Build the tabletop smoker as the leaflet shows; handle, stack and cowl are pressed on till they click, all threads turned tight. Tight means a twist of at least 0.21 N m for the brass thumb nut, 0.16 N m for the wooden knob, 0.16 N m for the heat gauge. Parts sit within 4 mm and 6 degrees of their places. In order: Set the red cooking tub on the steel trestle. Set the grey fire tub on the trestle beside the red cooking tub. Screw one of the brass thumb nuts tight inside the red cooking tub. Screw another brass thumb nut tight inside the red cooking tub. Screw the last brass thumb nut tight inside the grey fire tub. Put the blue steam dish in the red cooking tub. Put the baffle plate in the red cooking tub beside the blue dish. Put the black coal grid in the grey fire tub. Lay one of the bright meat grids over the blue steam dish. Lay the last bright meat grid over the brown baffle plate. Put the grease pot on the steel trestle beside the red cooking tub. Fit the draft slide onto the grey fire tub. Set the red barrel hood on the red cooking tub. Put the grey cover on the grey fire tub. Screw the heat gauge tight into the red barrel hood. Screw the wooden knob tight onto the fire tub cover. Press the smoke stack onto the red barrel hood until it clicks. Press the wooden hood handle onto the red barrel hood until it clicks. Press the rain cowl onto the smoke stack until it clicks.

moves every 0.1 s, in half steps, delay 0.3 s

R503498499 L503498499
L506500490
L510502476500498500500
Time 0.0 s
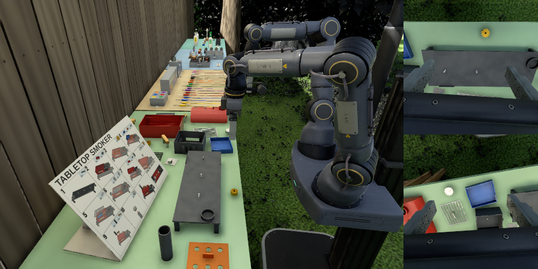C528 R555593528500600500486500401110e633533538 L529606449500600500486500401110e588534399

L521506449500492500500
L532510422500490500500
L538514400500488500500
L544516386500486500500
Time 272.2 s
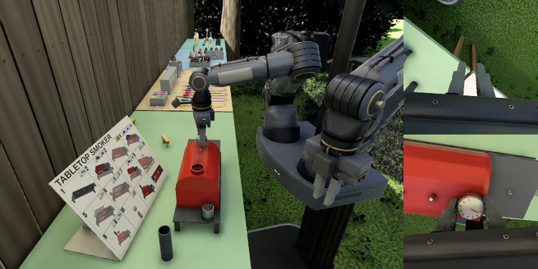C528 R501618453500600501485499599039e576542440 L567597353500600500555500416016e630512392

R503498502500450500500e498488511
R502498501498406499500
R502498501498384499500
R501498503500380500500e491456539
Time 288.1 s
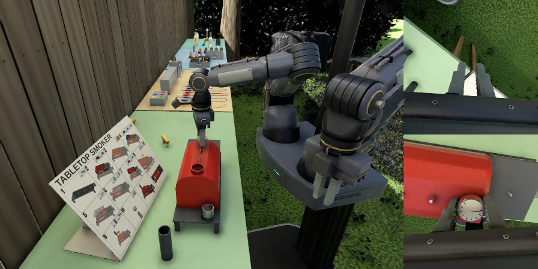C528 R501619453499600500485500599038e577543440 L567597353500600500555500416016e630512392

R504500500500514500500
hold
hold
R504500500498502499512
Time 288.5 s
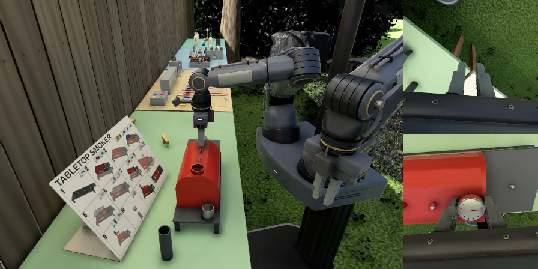C528 R501619453499600500505500600038e577546438 L567597353500600500555500416016e630512392

hold
hold
hold
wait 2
R501488503
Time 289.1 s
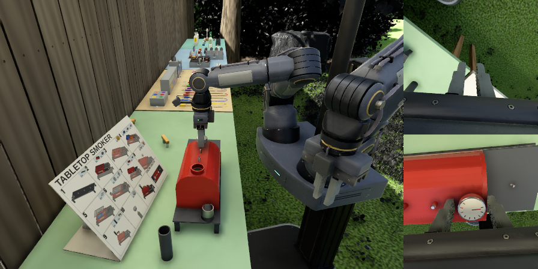C528 R501619453500600500506500600050e577546438 L567597353500600500555500416016e630512392

R501466503e504502498
R501450503e508504495
R502446504e506502497
R502460504e503500499
R502480504
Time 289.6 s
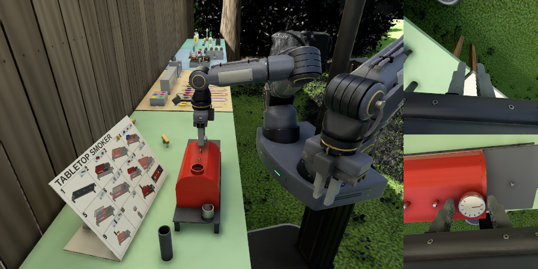C528 R501616453500600500507500600050e577546438 L567597353500600500555500416016e630512392

R501494503
hold
hold
hold
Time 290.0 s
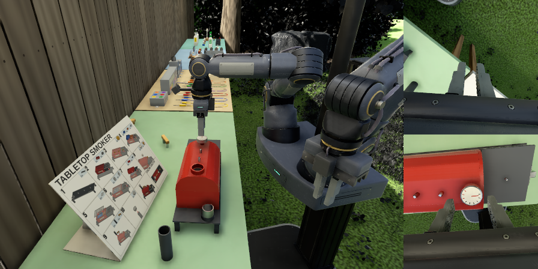C528 R501608453500600500506500600050e578546438 L567597353500600500555500416016e630512392

hold
R501500503
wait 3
B501497503
B503487512
B506473525
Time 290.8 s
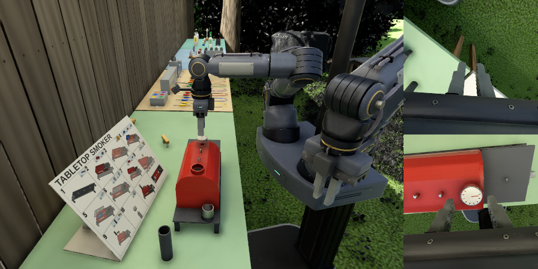C528 R501608453500600500506500600050e578546438 L567597353500600500555500416016e630512392

B510459536
B513450544
R500500504 B515445550
B516443552
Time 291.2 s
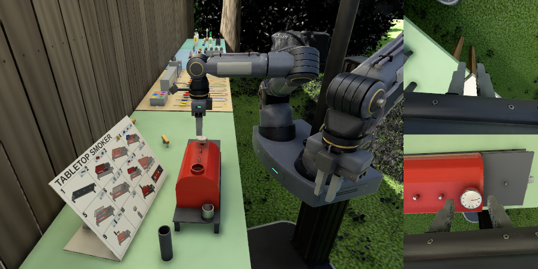C528 R499608454500600500501500600050e576546442 L569597358500600500559500420016e630512398

B515446550
B513452545
B510461536
B507473524
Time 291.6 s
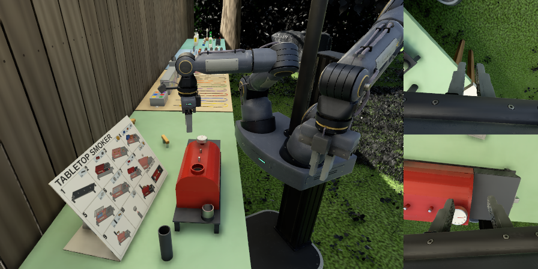C528 R488608460500600500486500599050e567546458 L573597375500600500571500429016e627512423

B503488511
hold
hold
hold
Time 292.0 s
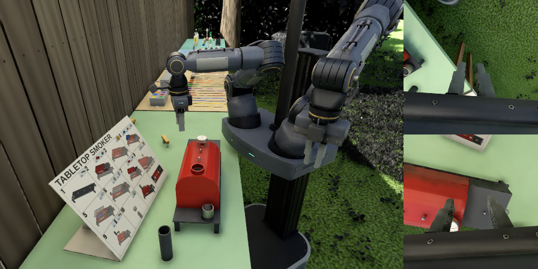C528 R481608462500600500477500597050e559546470 L573596386500600500577500436016e622512441

hold
R500500504500486500500
R501498503500468500500
R501498503500442500500
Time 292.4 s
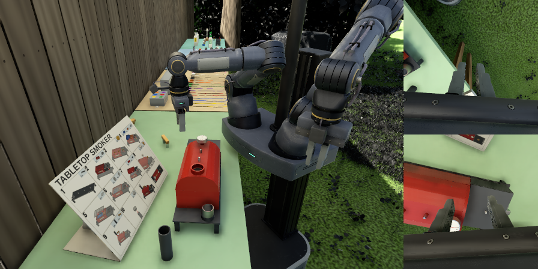C528 R482608461500600500477500597050e560546469 L574597385500600500577500436016e623512441

R500498504499420502500
R502498504499404502500e495466525
R500500507500400500500
R491508523500402500500
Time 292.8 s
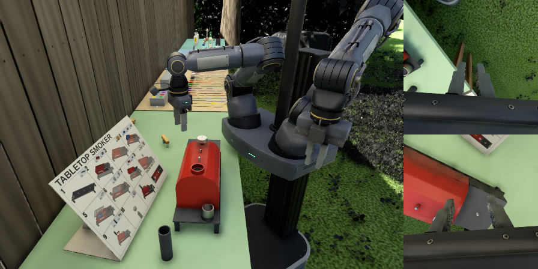C528 R482608461500600500447500585050e559543471 L574597385500600500577500436016e622512441

R479516543500406500500e469460533
R465528575500418500500e454462531
R454540601500430500500e439462533
R450544612500442500500e426466535
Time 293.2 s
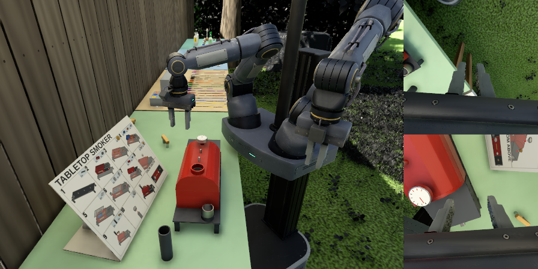C528 R481609464500600500404500529050e556535478 L574597385500600500577500436016e622512441

R448544611500448500500e419472536
R445544614500452500500e409478539
R442542614500456500500e404484545
R439538611499458502500e403490550
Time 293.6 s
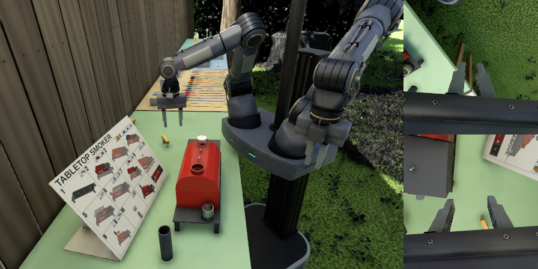C528 R471617485500600500402500479050e544526485 L574597385500600500577500436016e622512441

R438536610499460502500
R434536608502462501500
R432534608502464501500
R430532607499464502500
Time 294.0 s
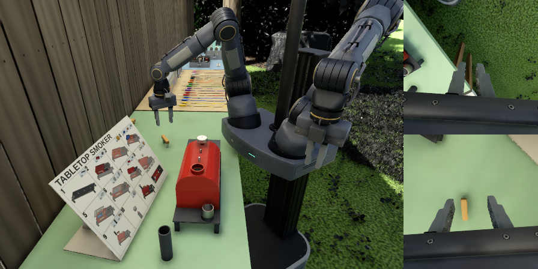C528 R458627509500600499414500448050e523523495 L574597385500600500577500436016e622512441

R427530608499466502500e411532561
R425530607502468501500e416540555
R425530607502468501500e418546561
R425528604500470500500e423552564
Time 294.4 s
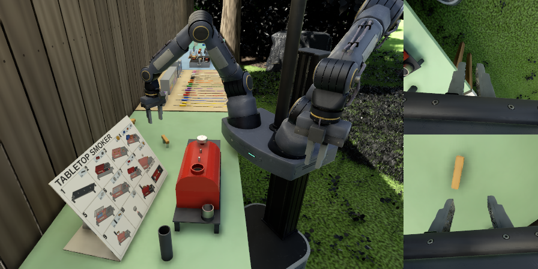C528 R443634532500600499432500427050e501525509 L574597385500600500577500436016e622512441

R425528604499470502500e428558567
R426528602499470502500
R422528605501472503500
R423528603502472501500
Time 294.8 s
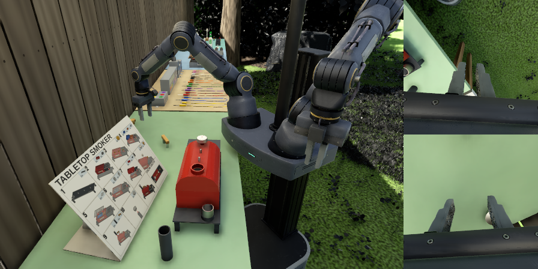C528 R426641554501600500450500413050e484535522 L574597385500600500577500436016e623512441

R426526598500472500500
R430530591499474502500
R437534583501476503500
R461534554501484503500
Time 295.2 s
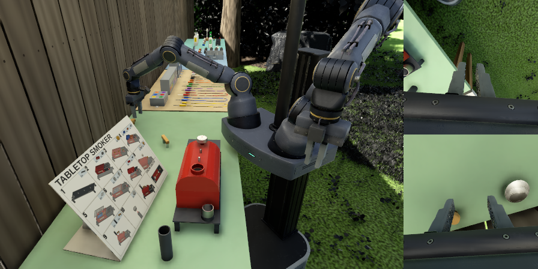C528 R409647577501600500471500404050e470551538 L574597385500600500577500436016e623512441

R482534527500492500500
R493520508
hold
hold
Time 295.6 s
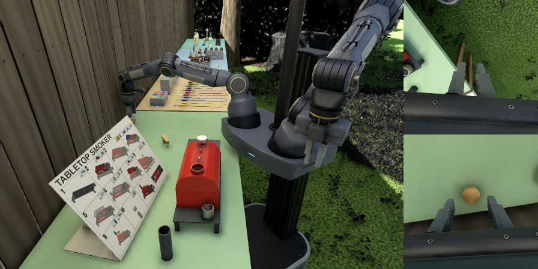C528 R398655592500600500485500401050e464572555 L574596386500600500577500436016e623512441

hold
hold
R502496497
R503496495
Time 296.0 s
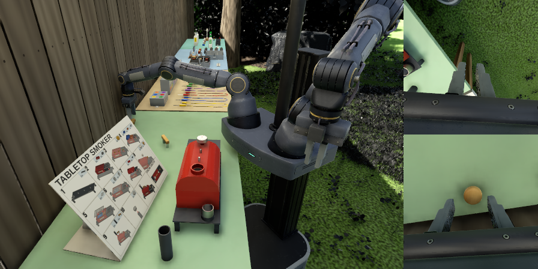C528 R398657593501600500486500401050e463576557 L574597385500600500577500436016e622512441

hold
hold
R503500499
R504514498499500502500
R505530496
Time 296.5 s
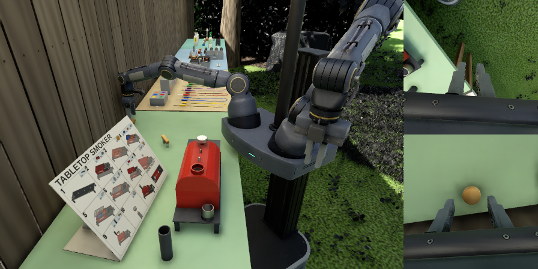C528 R398657592501600500486500401050e464576557 L574597385500600500577500436016e622512441

R504538498
R503534499
R503520499
R502504501502500501500
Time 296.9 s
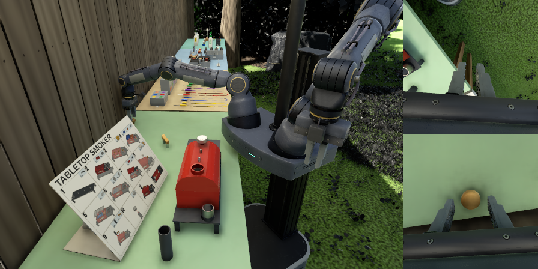C528 R398661592500600499486499401050e463577556 L574597385500600500577500436016e622512441

hold
R503496499500500500470
hold
hold
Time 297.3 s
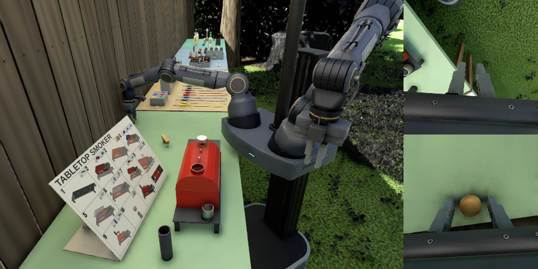C528 R398665592500600500486500401050e463580557 L574597385500600500577500436016e622512441

hold
hold
hold
R502496501
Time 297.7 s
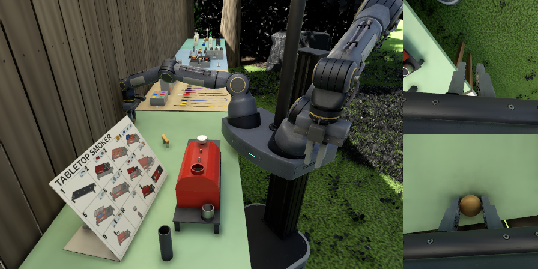C528 R398665591500600500486500401031e463579557 L574597385500600500577500436016e622512441

R502488501
R503474499e501488491
R503456499
R503444499
R503450499
